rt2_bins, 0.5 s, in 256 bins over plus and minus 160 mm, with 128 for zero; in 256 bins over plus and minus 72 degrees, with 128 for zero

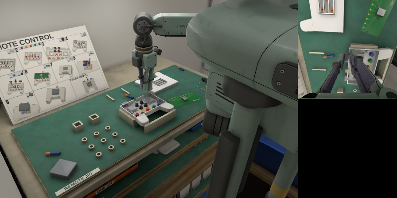R 633 7 88, 0 -1 -100, -98 -19 0, 16. Base. Camera -83 432 551, 72 -44 -53, -53 -85 -1

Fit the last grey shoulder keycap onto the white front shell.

0 127 130 126 128 128 126 233 128 128 128
